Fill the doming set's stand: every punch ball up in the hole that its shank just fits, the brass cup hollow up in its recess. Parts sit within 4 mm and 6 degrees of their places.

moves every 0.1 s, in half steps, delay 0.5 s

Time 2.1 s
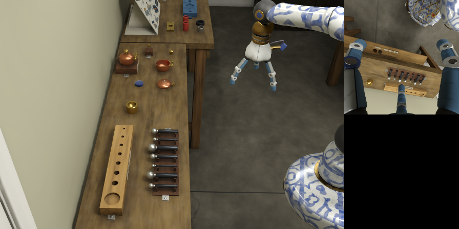C540 R572691535500600501474501403142t500418647i571541647m429541647e632622479

hold
B502499500
B507498500
B515495500
B523493500
B529491500
B535489500
B540487501
B544486501
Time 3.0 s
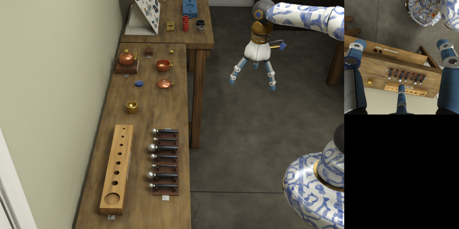C540 R570690536499600501474501403142t500418647i571541647m429541647e629622481

B546485500
B547485500
B547485500
B546485500
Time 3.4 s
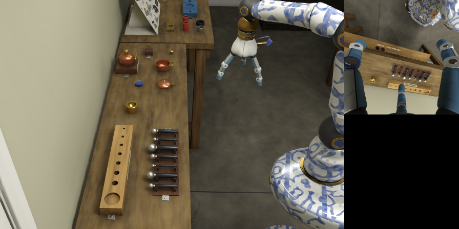C540 R557691544499600501474501403142t500418647i571541647m429541647e617622489

B544486500
B539488501
B535489501
B529491500
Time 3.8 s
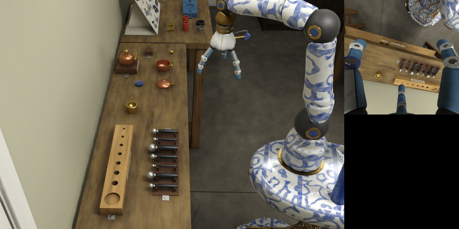C540 R539691555500600501474501403142t500418647i571541647m429541647e599622500

B522493500
B515495500
hold
hold
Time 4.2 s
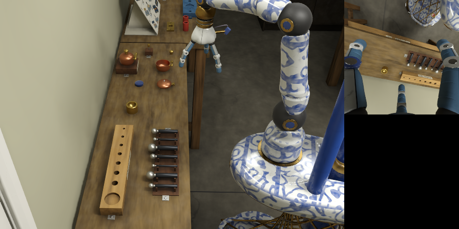C540 R524691565500600501474501403142t500418647i571541647m429541647e584622509

hold
hold
hold
R488508503500502500500t500504500i497498500m503498500
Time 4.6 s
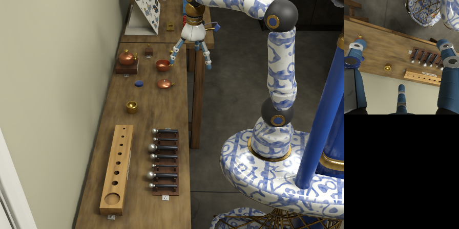C540 R518691569500600501474501403142t500418647i571541647m429541647e578622513

R474518503500504500500t500509500i492495500m508495500
R459532505500504500500t500512500i490494500m510494500
R450540506500506500500t500510500i491495500m509495500
R444542507500508500500t500508500i491495500m509495500
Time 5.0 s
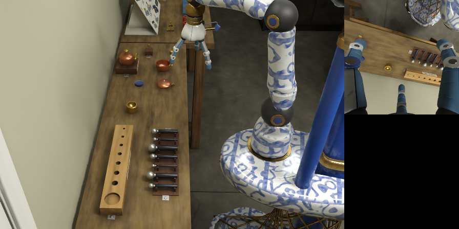C540 R518691569500600501474501403142t500418647i571541647m429541647e578622513

R442542508500508500500t500506500i491495500m509495500
R442542508501506502500t500505500i491495500m509495500
R445540509501506502500t500506500i491495500m509495500
R445540509501508502500t500507500i491495500m509495500
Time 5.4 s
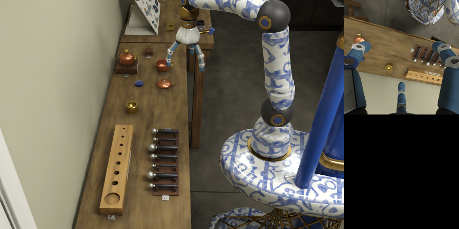C540 R511697570500600500471500404124t500430647i561535647m439535647e570624514

R444542507500508500500t500507500i490495500m510495500
R444542507500508500500t500508500i490494500m510495500
R444542507501508502500t500508500i490494500m510494500
R445542509501506502500t500508500i491495500m509495500
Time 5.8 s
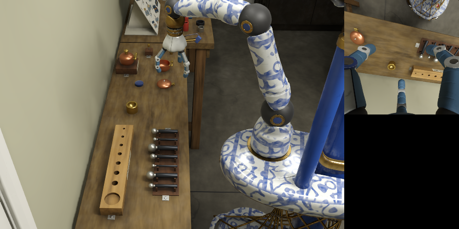C540 R499705572500600501466501406104t500437647i551529647m449529647e558628517

R444542507501506502500t500508500i495497500m504497500
R444542507499508503500t500509500i497498500m503498500
R444542507499508503500t500502499i496498499m504497499
R445540509501508502500t500510498i485491496m515491496
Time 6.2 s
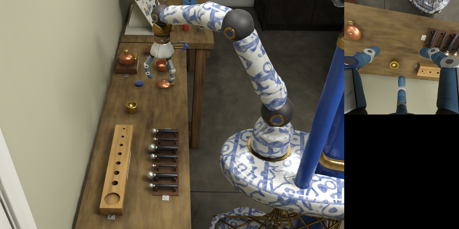C540 R487714573501600501461501408081t500446647i540523647m460523647e546634520

R445540509501506502500t500504500i500500499m501500500
R444542507500506500500t500507500i495497499m505497499e453552511
R445542509500508500500t500501501i507504502m493504502e454556513
R447544508501508502500e460556514
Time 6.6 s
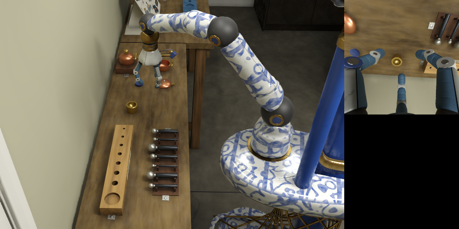C540 R475723575500600500456500410066t500456647i534520647m466520647e536643523

R454546508501506502500i505503501m495503501
R468550505501504502500
R482552501
R496542500
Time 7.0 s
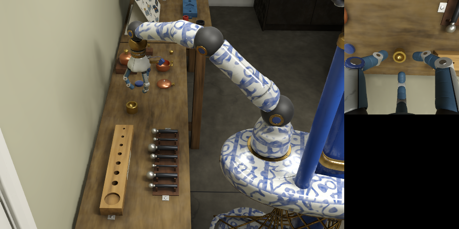C540 R465731577501600501452501412054t500461646i529517645m471517646e528651526

R500528500
hold
R500504500
hold
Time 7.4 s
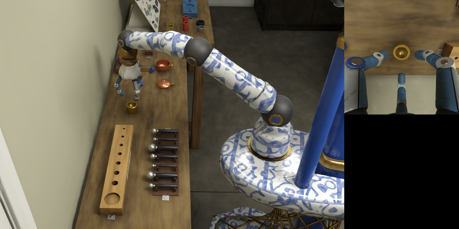C540 R456742578500600501449501414061t500461647i533519647m467519647e520663530

hold
hold
R500514500
R498530501
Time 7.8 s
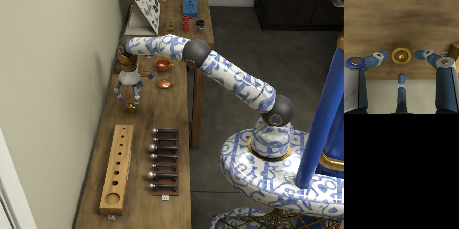C540 R456746578500600501449501414061t500461647i534519647m467519647e519664530

R498542501
R501542502
R502536499
R500526500
R500514500
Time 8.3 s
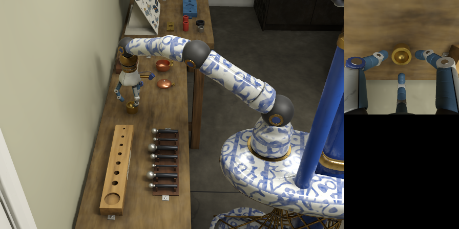C540 R456749578500600501449501414061t500461647i534519647m466519647e519666530

hold
hold
hold
Rt500506500i495497500m505497500
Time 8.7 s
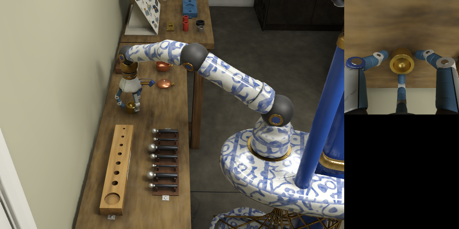C540 R456756578500600501449501414062t500461647i534519647m466519647e518668531

Rt500512500i490494500m510494500
Rt500504499i495497499m506497499
Rt500512496i484491494m516491494
Rt500504499i496497499m505497499
R500500500t500513497i485492495m515491495
Rt500521492i475486488m525486488
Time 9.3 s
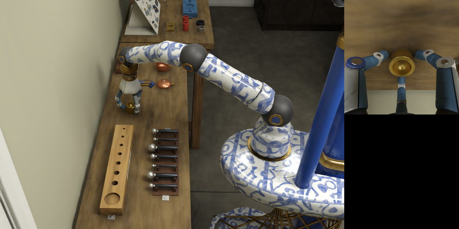C540 R456758578500600501449501414057t500464647i532518647m468518647e517669531

Rt500526488i469482482m531482481
R500492500t500524489i471483484m529483483
R500480500t500522491i473485486m526484486
R500460500t500521492i474485487m525484487
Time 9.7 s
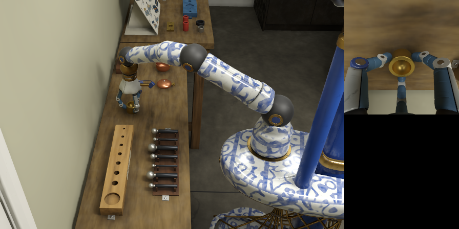C540 R456758578500600501449501414045t500470646i527515646m474515646e517669531

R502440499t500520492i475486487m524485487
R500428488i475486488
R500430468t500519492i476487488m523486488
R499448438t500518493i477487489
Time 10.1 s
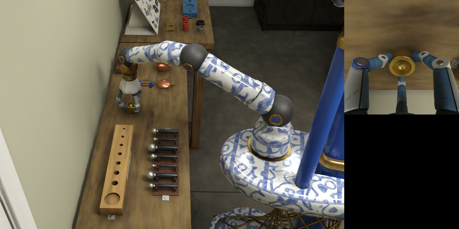C540 R456757578500600501449501414042t500471646i526515646m476515646e517668531

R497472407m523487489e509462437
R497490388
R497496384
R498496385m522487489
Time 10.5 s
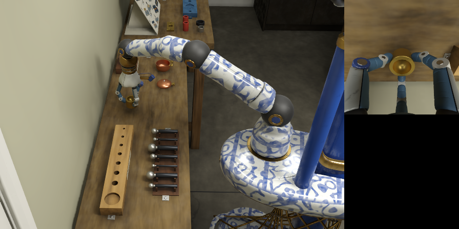C540 R456745577500600501449501414042t500472646i526515646m475515646e520662528

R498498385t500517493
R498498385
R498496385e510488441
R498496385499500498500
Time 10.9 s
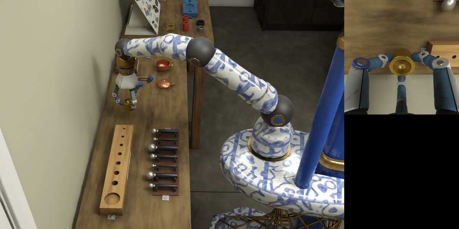C540 R455741557499600501449501414042t500471646i526515646m475515646e523654515

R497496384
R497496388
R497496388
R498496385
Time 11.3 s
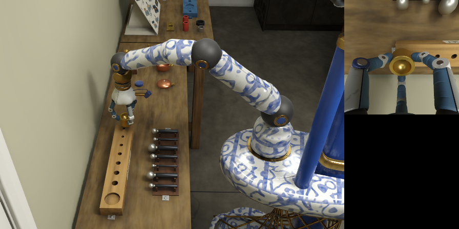C540 R454741533499600501449501414042t500471646i526515646m475515646e526650502

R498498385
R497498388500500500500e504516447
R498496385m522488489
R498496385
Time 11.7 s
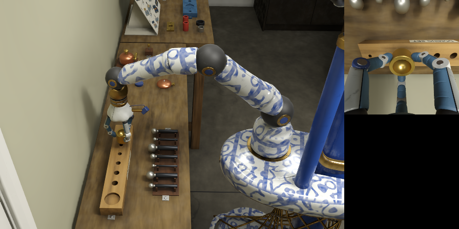C540 R453741509500600501449501414042t500471646i526515646m475514646e528649492

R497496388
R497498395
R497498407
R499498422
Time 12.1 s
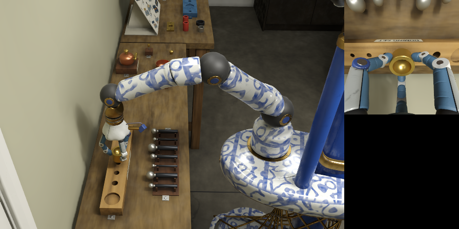C540 R452741488500600501449501414042t500471646i526515646m475514646e529651484

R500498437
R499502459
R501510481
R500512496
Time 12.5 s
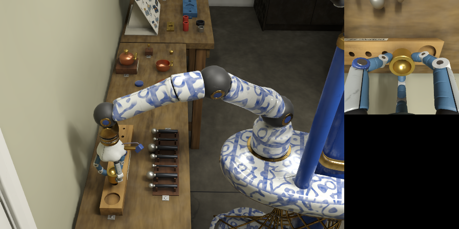C540 R450741462500600501449501414042t500471646i526515646m475515646e528658473

hold
hold
hold
hold
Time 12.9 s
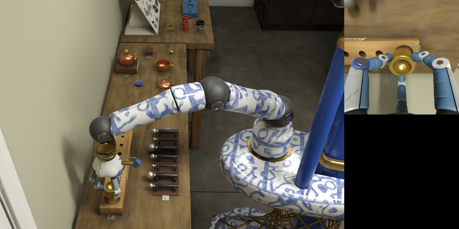C540 R450742450500600501449501414042t500471646i526515646m475515646e527662469

hold
R500504500
R498512501
R498514501498500501500
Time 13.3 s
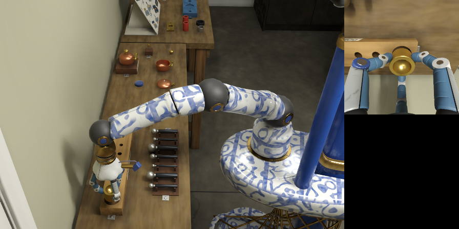C540 R450744450500600501449501414042t500471646i526515646m475515646e527662469

R499510503
R501508502
R500510500
R502510499
R503506501
R501502502i477488490m522489490
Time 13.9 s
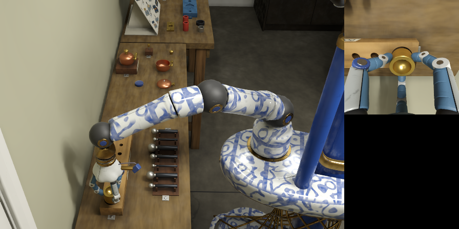C540 R449747450499600500449500414042t500471646i526515646m475515646e526663469

hold
R500498500
hold
R500500500t500513495i482490493m517491493
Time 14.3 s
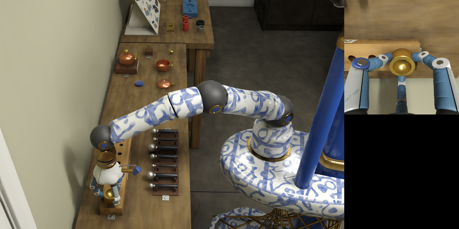C540 R450749450499600500449500414042t500471646i526515646m475515646e526664469

Rt500505498i494497498m506497498
Rt500499500i501500500m499500500
Rt500499500i501501500m499501500
Rt500498500i501501500m498501500
Rt500498500i501501500m498501500
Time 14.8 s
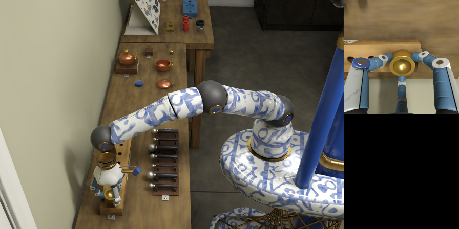C540 R450750450499600500449500414044t500471646i527515646m475515646e526664469

Rt500495500i504503500m495503500
Rt500494500i505503500m494503500
Ri504502500
hold
R500498500m499500500
R500488500e505498493
R501474502
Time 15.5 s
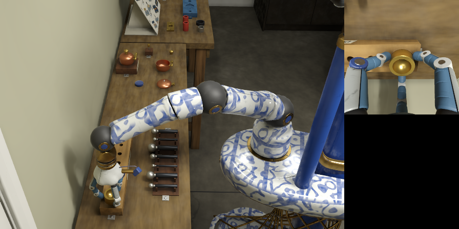C540 R449750450499600500449500414055t500465646i531518647m470518646e526664469

R502462499
R500458500
R500464500
R501476502
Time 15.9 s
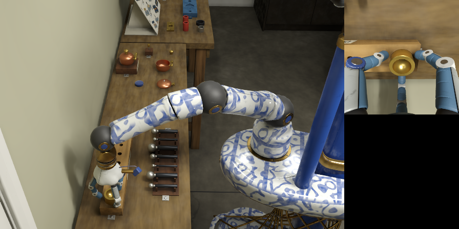C540 R449749450499600500449500414060t500462646i533519647m467519646e526664468

hold
R500496500
hold
hold
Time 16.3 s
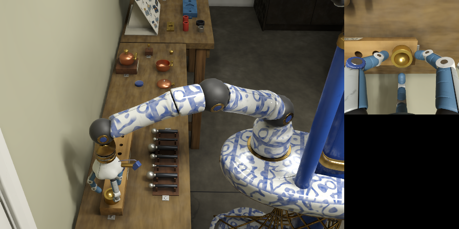C540 R449742450499600500449500414060t500462646i533519647m467519646e527662468

R511502507501500497500t500502500i497499500m502499500
R523504516500500493500t500508500i493496500m507496500
R542506529500500488500t500511500i489494500m510494500
R557508538502500483500t500511500i490494500m510494500
R571510546501500478500t500505500i496498500m504497500
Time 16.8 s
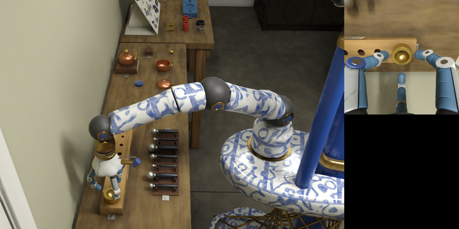C540 R450740450499600500449500414060t500462646i533519647m467519646e528661469

R576514551500500477500t500507498i491495497m509495497
R575514549500500477500t500501500i498499500m501499500
R566514542500498479500t500502500i497498499m503498499
R549522529501500486500t500510496i488493494m512493494
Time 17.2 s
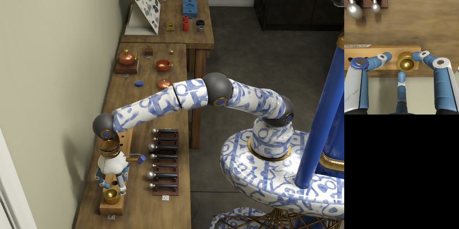C540 R458741456507600500449504414040t500472646i524514647m475514647e530656471

R532532519502500492500t500500501i500500501m500500501
R517530506t500503499i496498499m503498499
R508522502t500507498i491494496m509495497
R503510501t500500501i500500501m499500501
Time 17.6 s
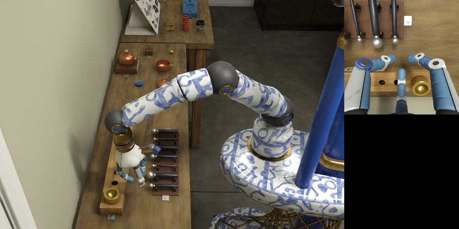C540 R472744464520598500450511414030t500477646i519511646m480511645e533651474

Rt500504499i495497498m505497498
R500500500t500494503i509505504m492505504
hold
Rt500495502
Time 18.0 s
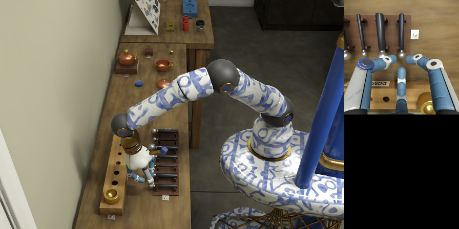C540 R478750467525597501451514414018t500481645i514508644m486508644e534650475

hold
hold
hold
R504510500e500506493
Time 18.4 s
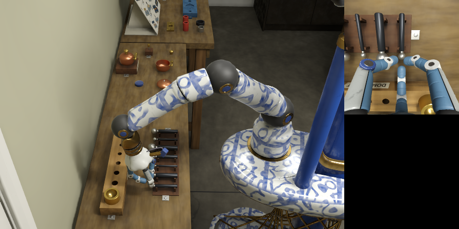C540 R478751467525597501451514414020t500481646i515509645m484509645e533650475

R506522499e498508492
R506530499e496510493
R505528501e494508494
R507524500
R507518500
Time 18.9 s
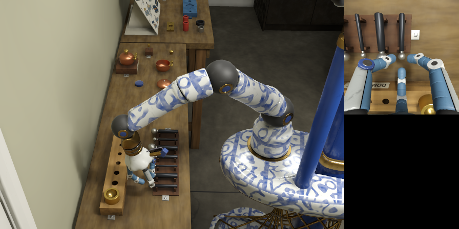C540 R479751467525597501451514414026t500478647i518510646m482511646e533651474

hold
hold
R500500500
hold
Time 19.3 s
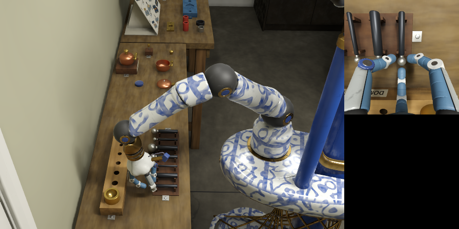C540 R480757467525597501451514414027t500478647i518510646m482511646e532652473

Rt500503500i498499500m502499500
Rt500505500i497498500m504498500
Rt500505500i496498500
Rt500504500i496498500m504498500
Rt500502499i498499499m502499499
Rt500503499i498499499m503498499
Ri498499499
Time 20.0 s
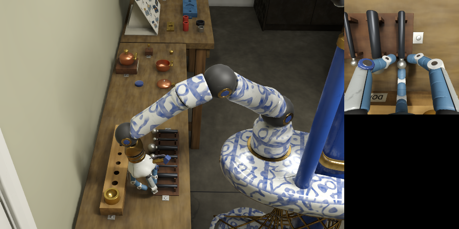C540 R480758467525597501451514414025t500480647i518510646m482510646e532653473

hold
hold
R500490500
R500478500499500498500
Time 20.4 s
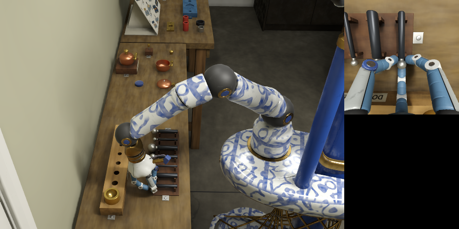C540 R480758467525597501451514414016t500484646i514508646m486508646e532653473

R503466501
R503458501498500497500
R503454501500500496500
R504456502500500496500
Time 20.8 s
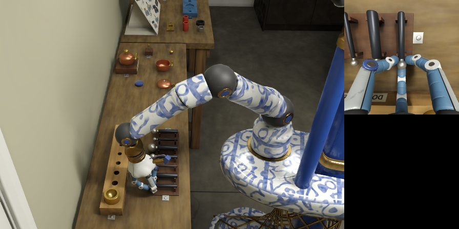C540 R480758467525597501451514414015t500485646i514508646m487508646e532652473

R519462501
R533468501501500497500
R538476501
R534484499
